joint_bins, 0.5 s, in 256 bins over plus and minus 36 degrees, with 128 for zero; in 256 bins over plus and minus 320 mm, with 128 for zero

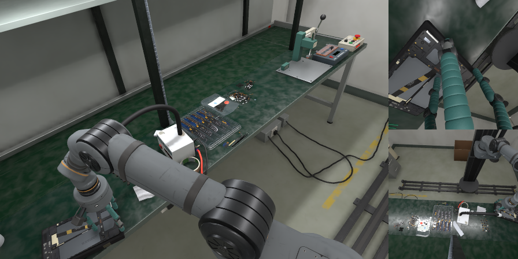R joints -14 -5 72 67 -13 48 21, 653 189 38, 0 -1 -100, -25 -97 1, 96. Torso joints 810. Base. Camera 74 211 820, 61 -46 -65, -66 -75 -9

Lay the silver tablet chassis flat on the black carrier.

128 127 119 134 127 132 127 255 128 128 128 128
